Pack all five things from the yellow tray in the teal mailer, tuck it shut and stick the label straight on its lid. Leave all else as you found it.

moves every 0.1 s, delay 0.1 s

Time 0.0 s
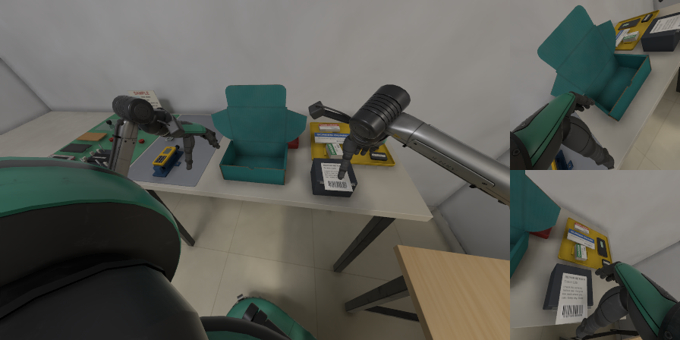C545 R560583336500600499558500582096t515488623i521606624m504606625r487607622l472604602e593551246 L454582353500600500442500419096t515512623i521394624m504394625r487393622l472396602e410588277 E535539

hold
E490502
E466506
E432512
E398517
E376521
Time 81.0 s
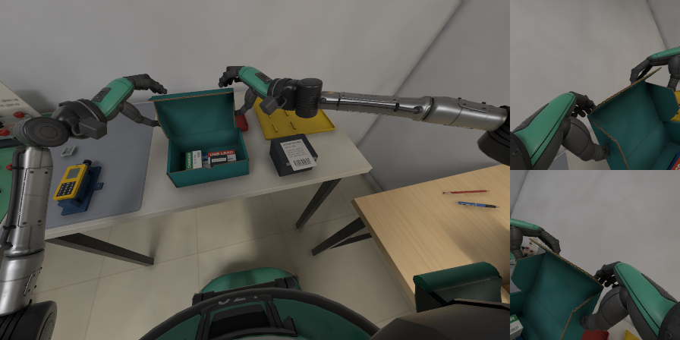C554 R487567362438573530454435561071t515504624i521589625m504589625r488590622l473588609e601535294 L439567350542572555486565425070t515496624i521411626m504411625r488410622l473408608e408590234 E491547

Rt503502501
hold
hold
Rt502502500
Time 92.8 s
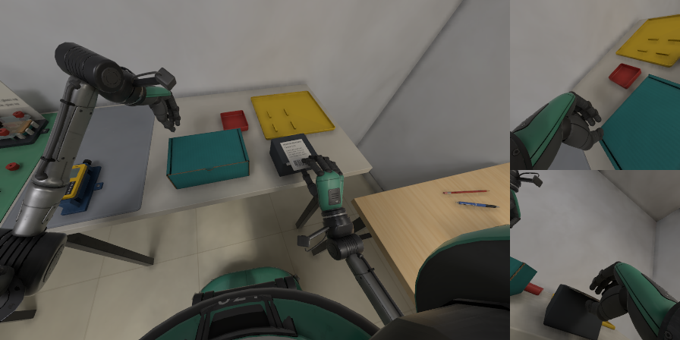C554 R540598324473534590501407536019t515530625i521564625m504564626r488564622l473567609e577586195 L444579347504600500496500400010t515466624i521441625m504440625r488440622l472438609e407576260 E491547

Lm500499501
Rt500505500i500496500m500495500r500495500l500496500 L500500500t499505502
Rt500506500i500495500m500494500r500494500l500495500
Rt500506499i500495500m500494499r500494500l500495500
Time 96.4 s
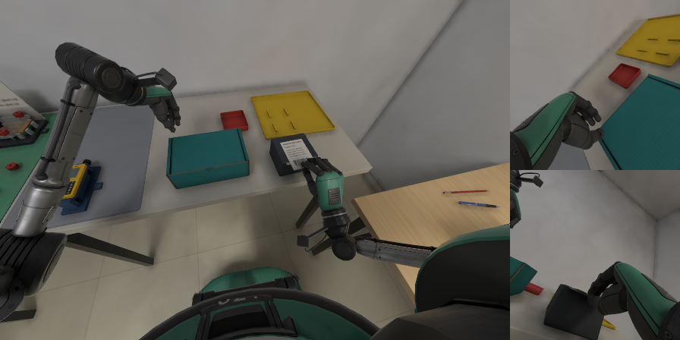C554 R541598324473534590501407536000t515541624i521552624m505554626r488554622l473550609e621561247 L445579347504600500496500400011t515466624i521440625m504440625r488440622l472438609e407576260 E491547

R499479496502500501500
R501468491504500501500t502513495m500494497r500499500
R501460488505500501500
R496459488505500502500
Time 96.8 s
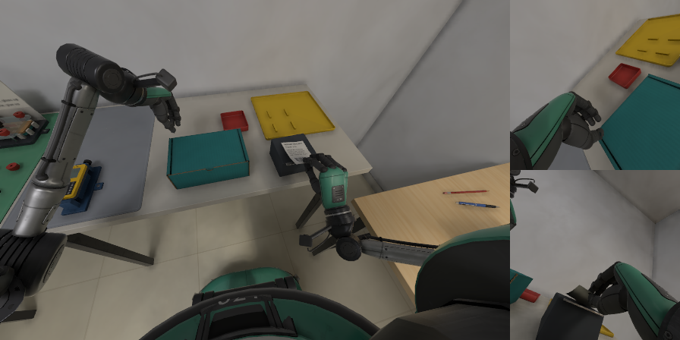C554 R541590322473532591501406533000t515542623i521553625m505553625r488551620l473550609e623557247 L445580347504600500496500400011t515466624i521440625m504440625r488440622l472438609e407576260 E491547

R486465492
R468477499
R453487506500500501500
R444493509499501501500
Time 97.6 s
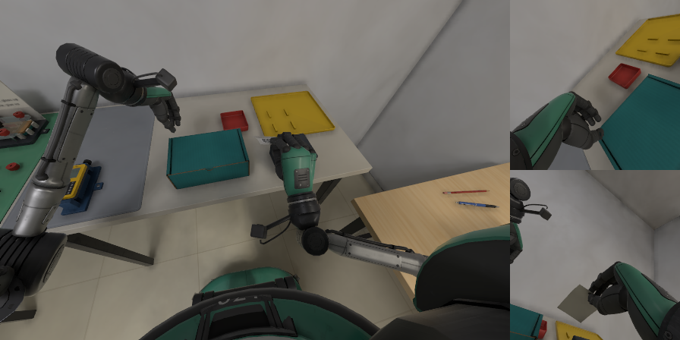C554 R512574323474529592504405531000t515542624i521553625m504552625r488552621l473550609e606581249 L445579347503600500496500400011t515466624i521440625m504440625r488440622l472438609e407576260 E491547

R439500510498500500500
R439500510498500500500e437526515
R439501510497500501500e437518516
R439501510
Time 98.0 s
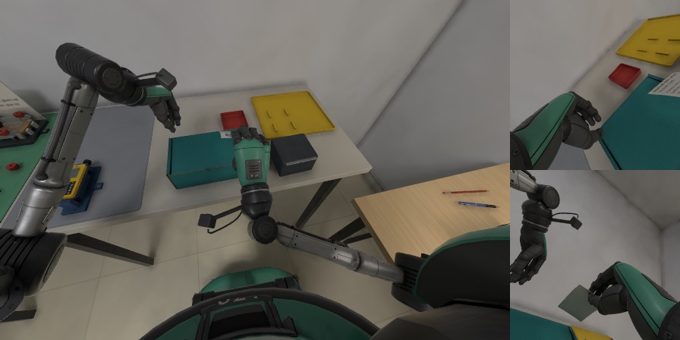C554 R489574328475531592505406534000t515542624i521553625m504552625r488552621l473550609e581596253 L445579347503600500496500400011t515466624i521440625m504440625r488440622l472438609e407576260 E491547

R446502509498499500500e447505517
R467501505t501512496i499492497m500495498r500499500e470500514
R487501502
R499500500
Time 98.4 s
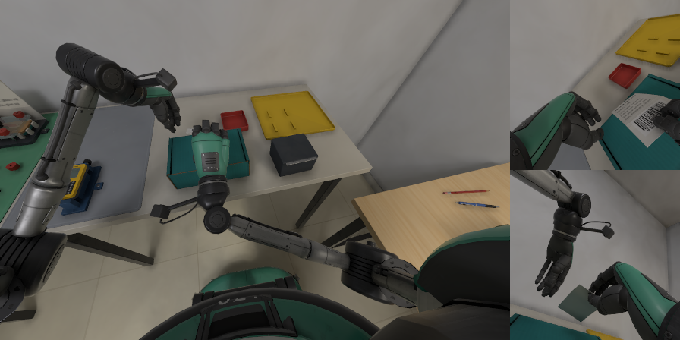C554 R469574331475534591505407536000t515542624i521553625m504552625r488552621l473550609e562599259 L445580347504600500496500400011t515466624i521440625m504440625r488440622l472438609e407576260 E491547

hold
hold
hold
R501507500501499495500 L506501500
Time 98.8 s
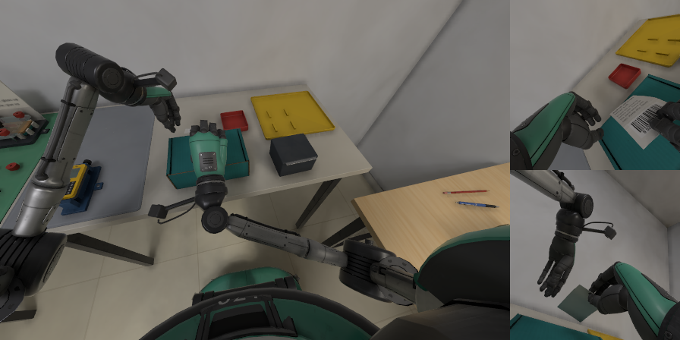C554 R468574331474534591505407536000t515542624i520553625m504552625r488551621l473550609e561599260 L445579347504600500496500400011t515466624i521440625m504440625r488440622l472438609e407576260 E491547

R502513500502497491500 L513502500500499500500
R502516500502495488500 L518503499
R501515500502495489500 L517503499
R500514500502497492500 L517503499
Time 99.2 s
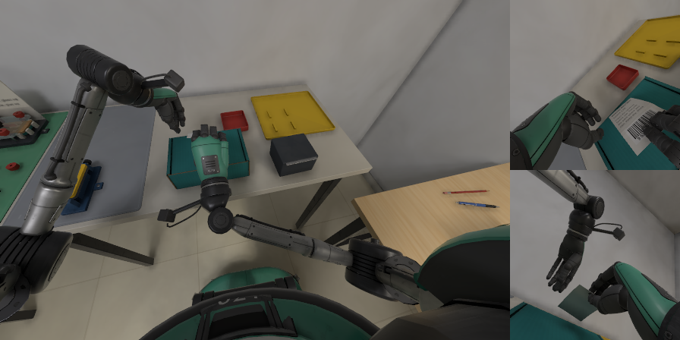C554 R469578331475535590494406534000t515542624i520553625m504552625r488551621l473550609e565598260 L449580347504600500497500400011t515466624i521440625m504440625r488440622l472438609e409577261 E491547

R500512499 L516503500
R500511498499499499500 L517503500
R501512498498500500500 L517503499
R501512497496500499500 L517503499
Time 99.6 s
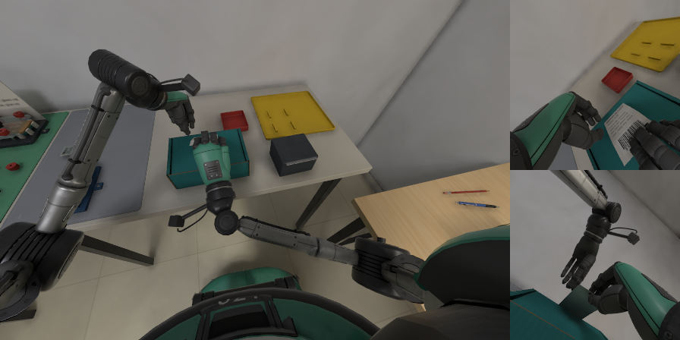C554 R469583331475535590487407533000t515542624i520553625m504552625r488551621l473550609e568598261 L455582347504600500497500400011t515466624i521440625m504440625r488440622l472438609e412578263 E491547

R501512496494500499500 L517505499
R501511496492500498500 L517515500
R501511497491500498500 L517525500
R500507498 L512526499
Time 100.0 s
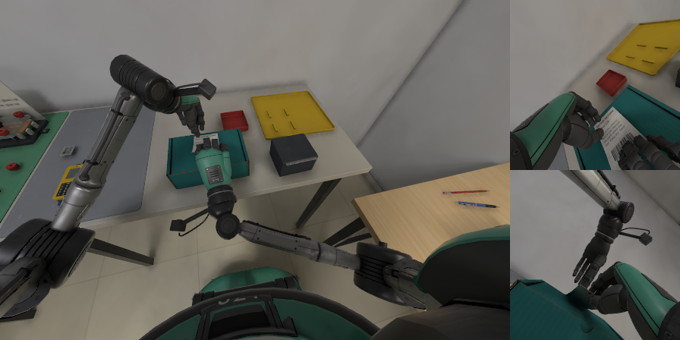C554 R469589330475542587485409540000t515542624i520553625m504552625r488551621l473550609e568598258 L462585347504600500497500400011t515466624i521440625m504440625r488440622l472438609e415579264 E491547

R500502498497500499500 L505520499
R500500499e501499503 L500514499
L500510500
hold
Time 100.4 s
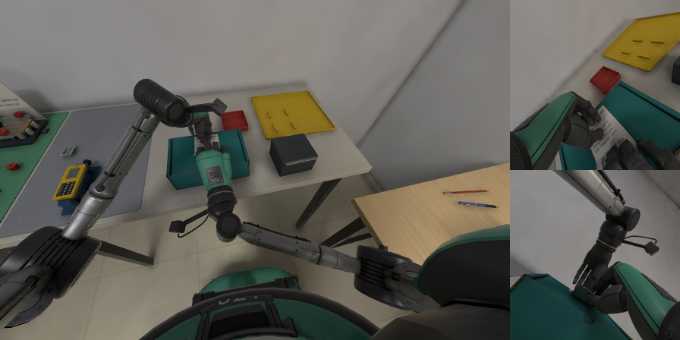C554 R469591329476548584484412545000t515542624i520553625m504552625r488551621l473550609e568599257 L465593346504600500497500400011t515466624i521440625m504440625r488440622l472438609e417582261 E491547

hold
L500506499
hold
Rt500513495r500497499 Lm500498501
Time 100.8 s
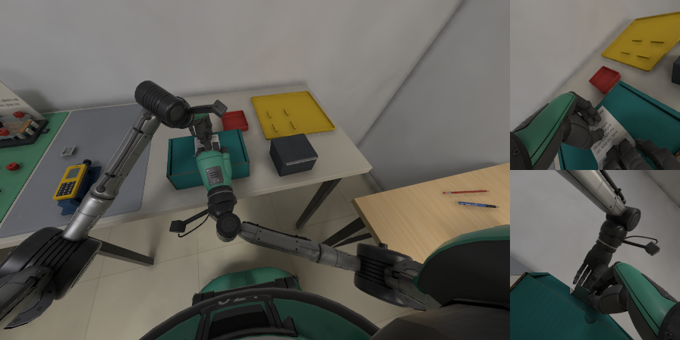C554 R469591329476548584484412545000t515541624i520553625m504552625r488552622l473550609e568598258 L465593347504600500497500400012t515467625i521440625m504441625r488440622l472438609e417582261 E491547

hold
Rt500507498i500496499m500498499r500499499
Rt501500500i500501500m500501500r500501500 L500506499
Rt500499500l500501500
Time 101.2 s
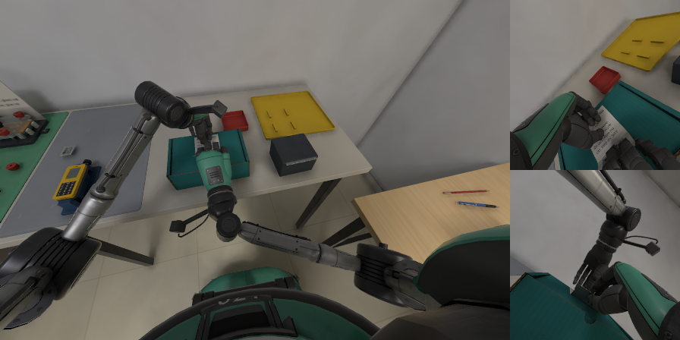C554 R469591329476548584483412545000t515541624i520553625m504552625r487551622l473550609e568598258 L465593347504600500497500400012t515467624i521440625m504441625r488440622l472438609e417583261 E491547

R500497500t500499500i500502500m500502500r500502500l500502500 Lm500498502
R500497501t500499499i500503500m500503500r500503500l500503500
Rt500499499i500504500m500504500r500504500l500504500 Li500499501m500497502
R500498501t500493499i500509500m500509500r500508500l500511500
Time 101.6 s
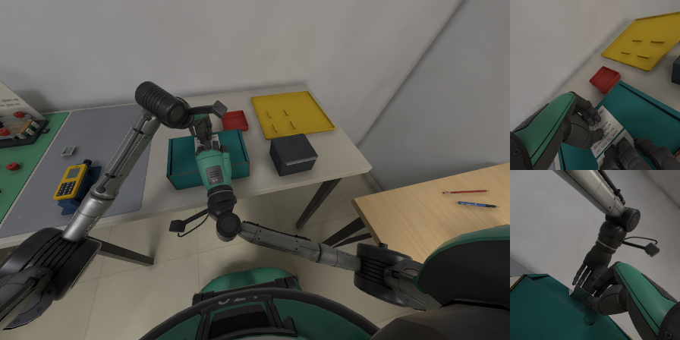C554 R469591330476548584484412545002t515537625i520554625m504554625r488554621l473552609e568598258 L465593347504600500497501400012t515467625i521440625m504441625r488440622l472438609e417583261 E491547

R500498501t500488499i500513501m500512500r500510500l499513500
R500498501t500488499i501510501m500510500r500509500l500509500 Li500499500
R500499500t500490499m500506500r500508500l500508500
R500499497l500506500 Lm500496502
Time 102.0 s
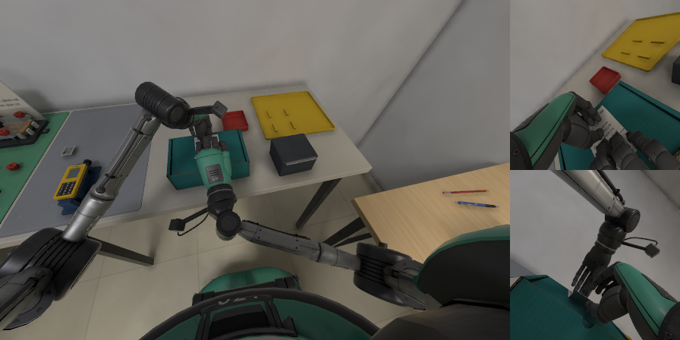C554 R469590330476548585484412545026t516525624i521567626m504566625r487564621l473565609e568598259 L465593347504600501497501400011t515467625i521440625m504440625r488440622l472438609e417583261 E491547

R501499495t499498499 Lt499499499
R502499491t499501500
R503499487t499503500
R504499483t499504500 L499506500i500497501m500494503
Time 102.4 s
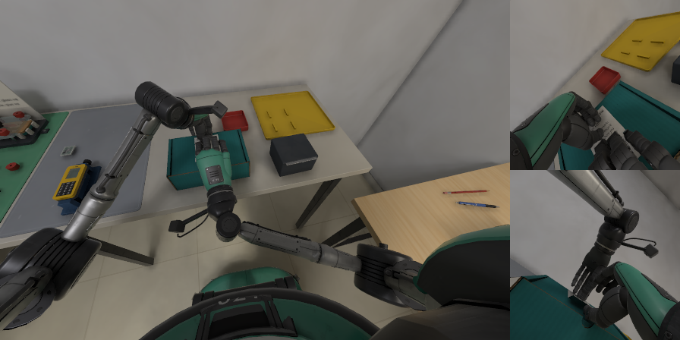C554 R470590328476548585484412545033t515519624i521568626m504568625r487569621l473571609e568598258 L465593346504600500497500400010t515467624i521442625m504442624r488440622l472438609e417583261 E491547

R504498481t499505500
R504498482t499506499 Lt500499500i500496501m500492503
Li500495502m500492504
Rt500502500 Lm499491504
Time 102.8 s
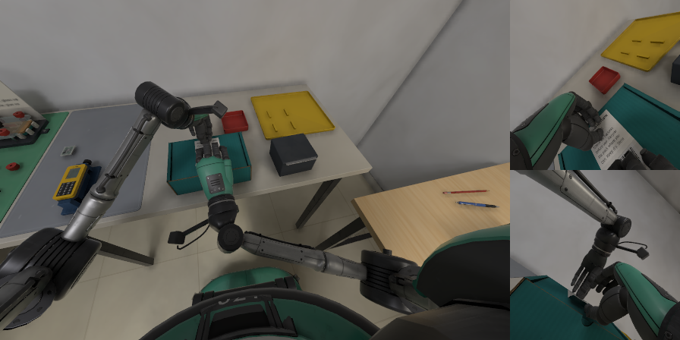C554 R471589322476547585484412545029t514524624i521568626m504568625r487569621l473571609e570599255 L465593346504600500497500400010t515467624i521442625m504442624r488440622l472438609e417583261 E491547

Rt501500501 Lt500500501i500495502
hold
Li500494501m500491504
Lt500501500
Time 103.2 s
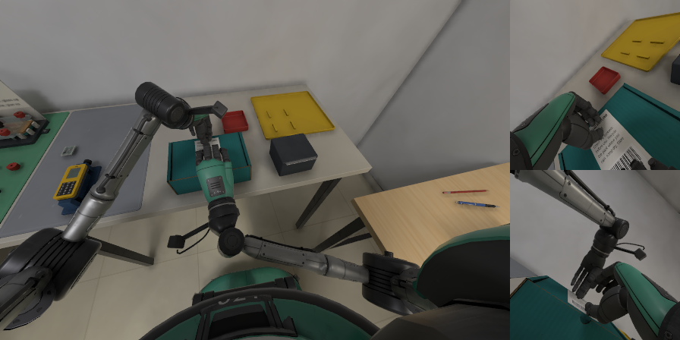C554 R471589321476548585484412545027t515526624i521568626m504568625r487569621l473571609e571599254 L465593347504600501497501400010t515466624i521442625m504441625r488440622l472438609e417583261 E491547

hold
R499501502 Lm499491504
Li501495501m499490504
Lt500501500
hold
Li501496501m499489504
